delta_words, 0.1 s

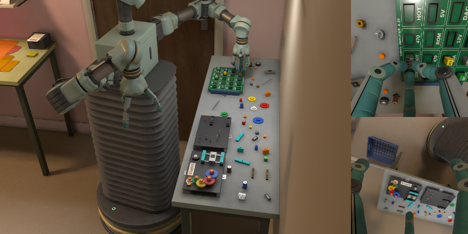R -176 843 1203, 0 100 0, 38 0 93, 142, tips 0 -82 147, 71 41 147, -71 41 147. L 303 1100 1934, 0 100 -3, -95 -1 -31, 11, tips 0 13 147, 11 -6 147, -12 -7 146. Base. Camera 1164, -3 59 81, 100 4 0

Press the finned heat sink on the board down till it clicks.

R right 0 tipaway 0t500500500 L near 2 tipaway 1 close 8t500495500i496503500m504502500 B500500500
